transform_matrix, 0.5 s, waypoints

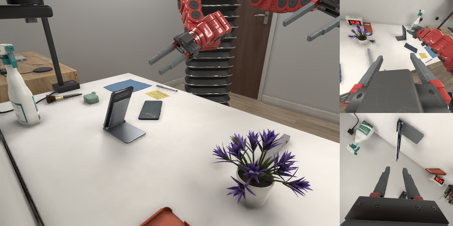R 749 -284 202, 53 -75 -40, 56 66 -49, 36. L 741 119 301, 21 -85 -49, -84 -41 36, 80. Camera 1388 -229 359, -89 -3 -45, -2 100 -2
right matrix: -0.634 0.564 0.529 0.749 -0.038 0.661 -0.749 -0.284 -0.772 -0.495 -0.398 0.202; gripper: 0.036
left matrix: 0.508 -0.836 0.207 0.741 -0.336 -0.414 -0.846 0.119 0.793 0.360 -0.491 0.301; gripper: 0.080

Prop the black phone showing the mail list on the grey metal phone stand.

done
